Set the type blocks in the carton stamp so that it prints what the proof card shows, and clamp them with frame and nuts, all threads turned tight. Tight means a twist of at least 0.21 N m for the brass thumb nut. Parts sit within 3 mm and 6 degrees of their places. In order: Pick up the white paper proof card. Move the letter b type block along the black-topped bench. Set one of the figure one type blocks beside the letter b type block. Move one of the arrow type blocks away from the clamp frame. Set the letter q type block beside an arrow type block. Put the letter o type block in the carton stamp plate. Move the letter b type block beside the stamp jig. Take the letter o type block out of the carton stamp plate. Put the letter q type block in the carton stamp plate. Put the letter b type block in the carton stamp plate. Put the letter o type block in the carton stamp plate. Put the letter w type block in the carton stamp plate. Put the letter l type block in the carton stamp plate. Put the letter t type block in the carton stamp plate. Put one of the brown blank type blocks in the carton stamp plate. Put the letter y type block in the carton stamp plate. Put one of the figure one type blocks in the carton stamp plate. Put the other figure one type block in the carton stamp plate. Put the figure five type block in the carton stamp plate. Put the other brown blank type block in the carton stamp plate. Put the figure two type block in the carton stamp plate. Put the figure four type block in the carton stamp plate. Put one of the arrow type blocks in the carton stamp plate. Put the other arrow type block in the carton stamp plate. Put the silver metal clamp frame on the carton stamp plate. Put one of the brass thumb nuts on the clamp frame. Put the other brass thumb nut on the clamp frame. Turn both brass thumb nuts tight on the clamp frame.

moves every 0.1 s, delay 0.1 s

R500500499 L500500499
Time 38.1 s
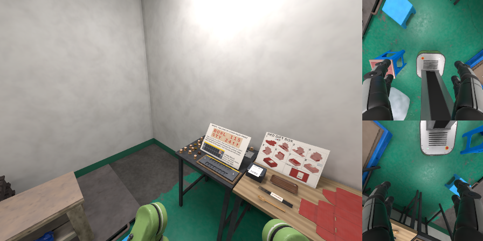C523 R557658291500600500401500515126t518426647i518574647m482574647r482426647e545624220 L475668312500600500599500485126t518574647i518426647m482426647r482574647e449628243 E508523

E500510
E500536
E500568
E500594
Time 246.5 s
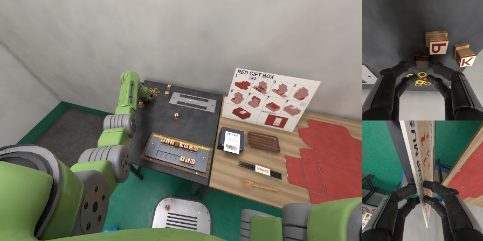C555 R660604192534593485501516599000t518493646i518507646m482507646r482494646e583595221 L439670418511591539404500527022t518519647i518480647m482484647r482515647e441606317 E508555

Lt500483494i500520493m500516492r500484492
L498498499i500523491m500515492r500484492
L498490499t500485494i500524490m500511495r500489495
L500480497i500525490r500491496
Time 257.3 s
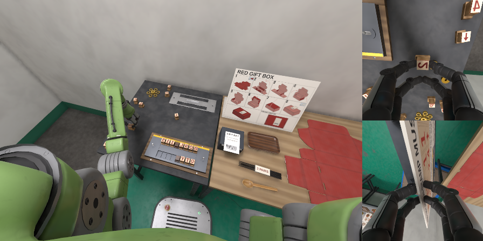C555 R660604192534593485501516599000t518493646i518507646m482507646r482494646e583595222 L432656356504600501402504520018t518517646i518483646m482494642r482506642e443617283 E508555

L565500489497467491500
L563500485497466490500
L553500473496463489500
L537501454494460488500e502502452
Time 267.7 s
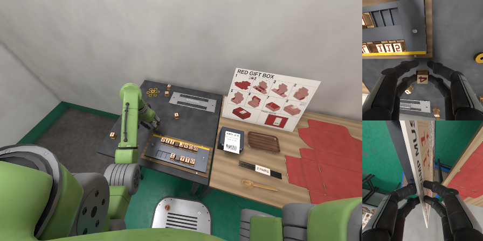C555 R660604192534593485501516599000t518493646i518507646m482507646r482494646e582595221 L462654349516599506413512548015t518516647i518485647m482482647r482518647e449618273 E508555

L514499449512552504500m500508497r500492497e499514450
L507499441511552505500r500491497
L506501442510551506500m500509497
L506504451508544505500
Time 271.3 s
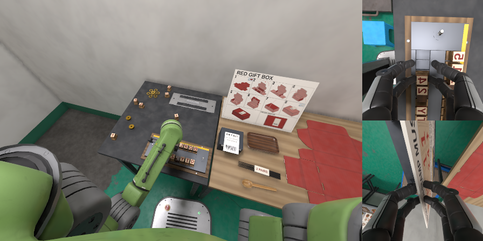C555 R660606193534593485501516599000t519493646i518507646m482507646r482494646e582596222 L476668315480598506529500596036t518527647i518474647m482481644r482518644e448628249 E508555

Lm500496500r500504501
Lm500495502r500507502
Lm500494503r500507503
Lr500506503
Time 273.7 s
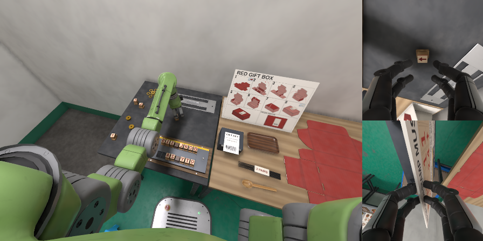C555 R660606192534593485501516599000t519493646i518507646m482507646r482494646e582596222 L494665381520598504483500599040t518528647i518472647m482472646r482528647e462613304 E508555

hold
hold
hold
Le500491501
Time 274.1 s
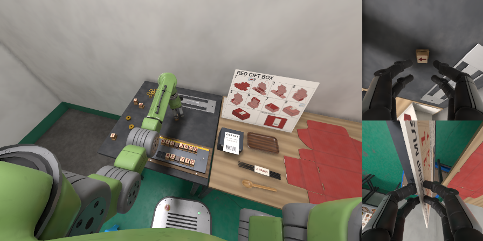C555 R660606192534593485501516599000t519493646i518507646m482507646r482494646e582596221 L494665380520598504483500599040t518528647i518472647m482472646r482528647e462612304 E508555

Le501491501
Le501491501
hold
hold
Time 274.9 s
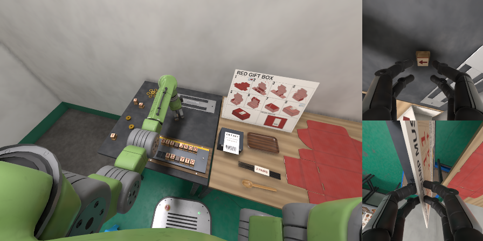C555 R660606192534593485501516599000t519493646i518507646m482507646r482494646e582596222 L494670380520598504482500598030t518523646i518477646m482478646r482522646e462614303 E508555

L498505499t500501501i500499501m500498501r500502501
Le499492501
Lt500502501
Lr500502500
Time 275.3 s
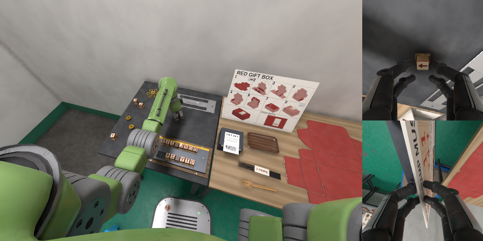C555 R660606192534593485501516599000t519493646i518507646m482507646r482494646e582596221 L494671380520598504482500598031t518524647i518477647m482476646r482523647e462613303 E508555

Lt500497500i500503500m500502500r500497500
Lt500491500i500505500m500508500r500495500
Lt500489500i500505500m500511500r500490500
Lt500495500i500505500m500505500r500495500
Lt500500499i500501500m500505500r500494500
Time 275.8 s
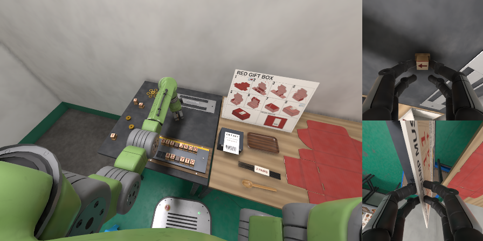C555 R660606192534593485501516599000t519493646i518507646m482507646r482494646e582596221 L494671380520598504482500598021t518517647i518479647m482484647r482517647e462613303 E508555

Lt500496498i500507497m500504498r500496498
Lt500489496i500514495m500511495r500489495
Lt500484494i500521492m500517492r500483492
L499498500t500484494i500521492
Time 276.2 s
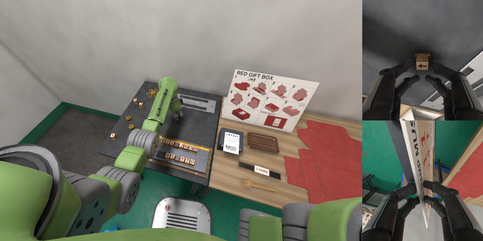C555 R660606192534593485501516599000t519493646i518507646m482507646r482494646e582596222 L494671380520598504482500598020t518517647i518481646m482488645r482512645e462613303 E508555

L499490499
L498479498499498499500
L496469492498492499500
L493465484497483500500
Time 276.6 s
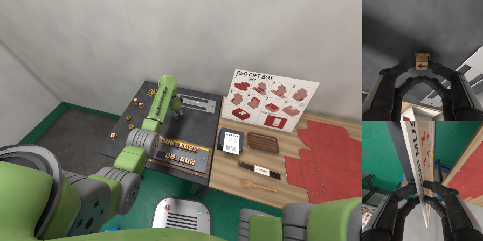C555 R660606192534593485501516599000t519493646i518507646m482507646r482494646e582596221 L494667380521598504481500598018t518515646i518481646m482494642r482506642e462612303 E508555

L487476472495469499500
L483491462492456498500
L481499457491451498500
L481499457491451498500
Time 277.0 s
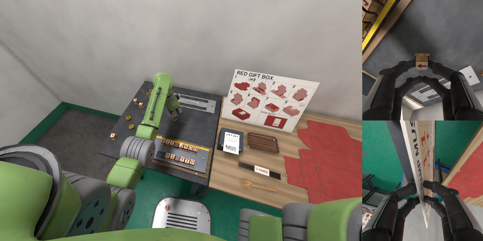C555 R660606192534593485501516599000t519493646i518507646m482507646r482494646e582596222 L488657367520598507433508574018t518515646i518481646m482494642r482506642e457612287 E508555

L481500457491450497500
L481500458491450496500
L481500457491450496500e490504458
L481500457491450496500
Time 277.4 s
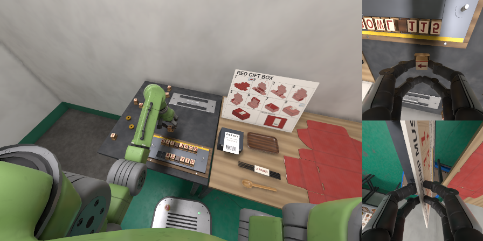C555 R660606193534593485501516599000t519493646i518507646m482507646r482494646e582596222 L480656349518598510402518507018t518515646i518481646m482494642r482506642e452614267 E508555

L480500457491451496500
L480500457492451496500
L481501457492450495500
L482502459493451495500
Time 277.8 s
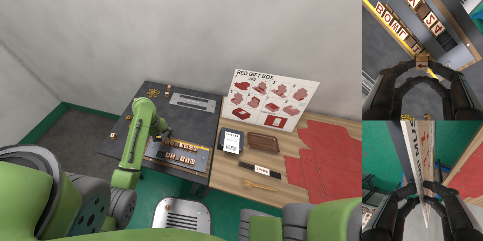C555 R660605193534593485501516599000t519493646i518507646m482507646r482494646e582596222 L472655331516598512425520437018t518515646i518481646m482494642r482506642e448610246 E508555

L484504465494459496500
L487508472495468497500
L494518484496482498500
L499526495498494499500
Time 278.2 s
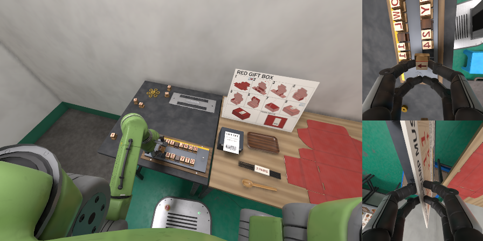C555 R660605193534593485501516599000t519493646i518507646m482507646r482494646e582596222 L466658317515598514471518406018t518515646i518481646m482494642r482506642e446614234 E508555

Rt499525484i501465477m501465477r501537471 L501518500
L500506500
hold
hold
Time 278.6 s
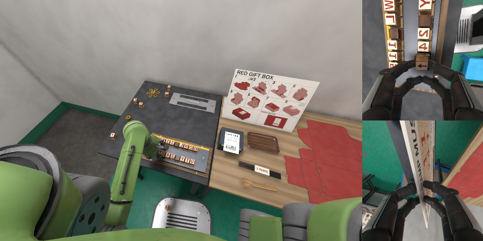C555 R660605193534593485501516599000t518493646i518507646m482507646r482494646e582596222 L467664316515598513473517405018t518515646i518481646m482494642r482506642e446615233 E508555

hold
hold
hold
L498501502
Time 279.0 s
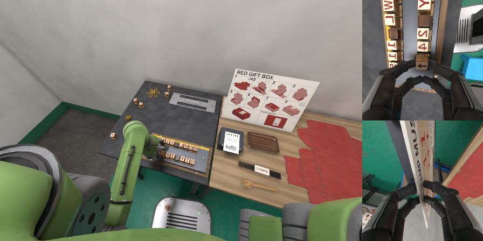C555 R660605193534593485501516599000t518493646i518507646m482507646r482494646e582596222 L467664316515598513473517405018t518515646i518481646m482494642r482506642e446615233 E508555

hold
hold
hold
L499503500
Re500498500 L499506499501500499500e500507497
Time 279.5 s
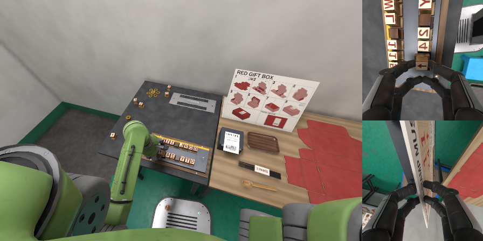C555 R660605193534593485501516599000t518493646i518507646m482507646r482494646e582596222 L467664317515598513473517405018t518515646i518481646m482494642r482506642e446615233 E508555

L498506498
L498504498501500501500
L499502498501500506500
L501501498502499511500
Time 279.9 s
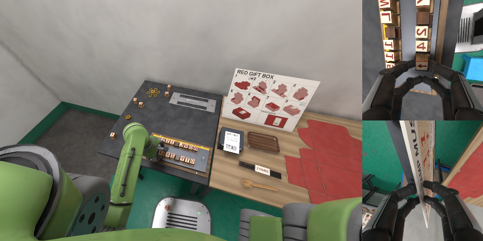C555 R660604193534593485501516599000t518493646i518507646m482507646r482494646e582595222 L467666316512598515473518405018t518515646i518481646m482494642r482506642e445616232 E508555

L503501500498500515500
L504502503494500517500
L504503504493500517500
L504503504494500514500
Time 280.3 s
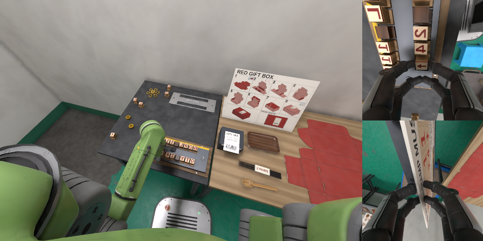C555 R660605193534593485501516599000t518493646i518507646m482507646r482494646e582595222 L468666316491599511470507405018t518515646i518480647m482494642r482506642e444616238 E508555

L503501503497500508500
L501501501
hold
hold
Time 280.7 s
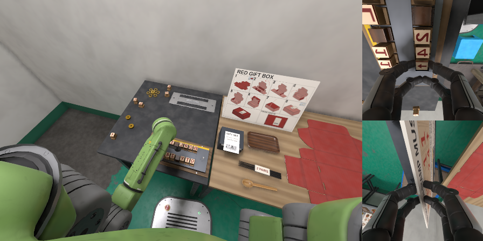C555 R660604193534593485501516599000t518493646i518507646m482507646r482494646e582595222 L469666317480598507470501405018t518515647i518481646m482494642r482506642e446614245 E508555

L499501501
hold
Lt500489496i500516494m500507497r500494497
Lt500496498i500506498m500502499r500498499
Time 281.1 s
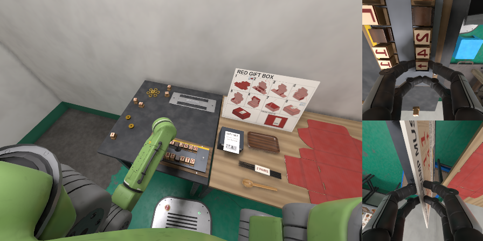C555 R660604193534593485501516599000t518493646i518507646m482507646r482494646e582595222 L469666317481598507470501405018t518515647i518481646m482494642r482506642e446614245 E508555

Lt500501500i500499500m500499500r500501500
Lt500501500r500501500
Lt500501500i500498500m500498500r500502500
Lt500502500i500498500m500498500r500502500
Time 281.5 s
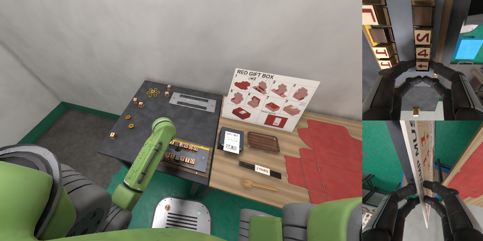C555 R660604193534593485501516599000t518493646i518507646m482507646r482494646e582595222 L469667317481598507470501405022t518518647i518479647m482493643r482508643e446614245 E508555

Lt500505500i500494500m500492501r500508501
Lt500511500i500490500m500484503r500516503
Lt500509499i500492500m500484503r500516503
Li500497500m500487503r500513503
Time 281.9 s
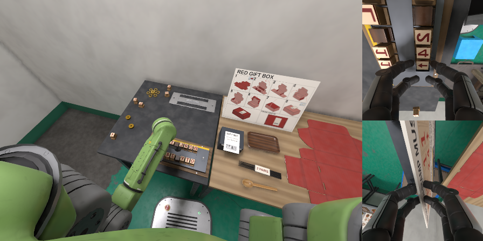C555 R660604193534593485501516599000t518493646i518507646m482507646r482494646e582595222 L469667317481598507470501405040t518527647i518471647m482480645r482520645e446614245 E508555

Lt500501500
Lm500496501
L499498500i500501500r500502500
L499490500
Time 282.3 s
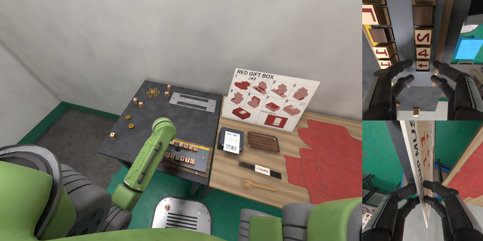C555 R660604193534593485501516599000t518493646i518507646m482507646r482494646e582595222 L469666317481598507470501405041t518528647i518471647m482473647r482527647e446614245 E508555

L497483502m500499500e502499504
L487481514499499501500
L475484529500498502500
L465491541500497502500
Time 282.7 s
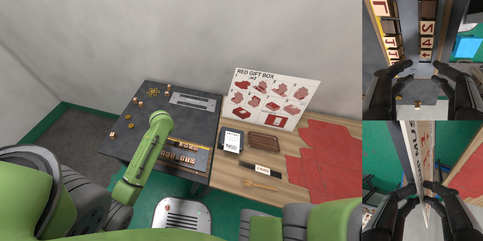C555 R660604193534593485501516599000t518493646i518507646m482507646r482494646e582594222 L464658323479598506471500404040t518528647i518472647m482472647r482528647e448613250 E508555

L458498548500497503500
L454500551501497504500
L452501549501496504500
L446501537502496504500
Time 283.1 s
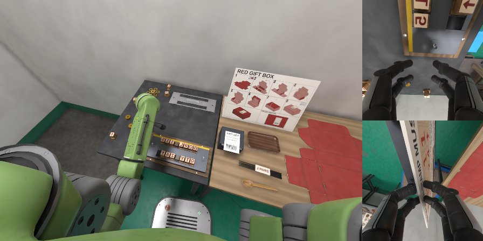C555 R660604193534593485501516599000t518493646i518507646m482507646r482494646e582594222 L445658344475597504477498403040t518528647i518472647m482472647r482528647e451614267 E508555

L439500522502495505500
L435500506502494506500
L434501495503494507500
L434502490503495507500
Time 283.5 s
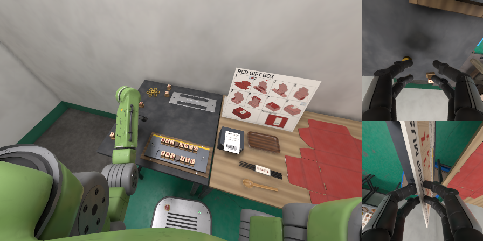C555 R660604192534593485501516599000t518493646i518507646m482507646r482494646e582594222 L418658349467594504485499401040t518528647i518472647m482472647r482528647e446616272 E508555

L437505489502495507500
L451509492501496506500
L466512495501497504500
L483509497
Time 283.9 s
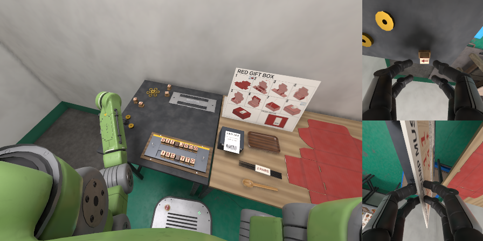C555 R660604193534593485501516599000t518493646i518507646m482507646r482494646e582594222 L397661346461592503492499400040t518528647i518472647m482472647r482528647e442619272 E508555

L494503498
L499500499
hold
hold
